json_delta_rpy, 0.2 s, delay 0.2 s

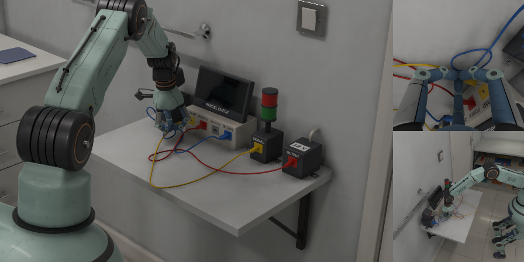R 626 130 813, 15 -5 -99, 95 -26 16, 4, tips 0 -10 133, 9 5 133, -9 5 133. Base. Camera -916 -806 1666, 79 44 -43, 49 -87 1

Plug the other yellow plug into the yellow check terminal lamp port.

{"arm": {"position": {"x": 4.7, "y": -5.2, "z": 2.7}, "rotation": {"roll": 0.6, "pitch": 1.2, "yaw": 0.1}, "grip": 0.00, "middle": {"middle_x": 2.0, "middle_y": -0.7, "middle_z": 0.7}}}
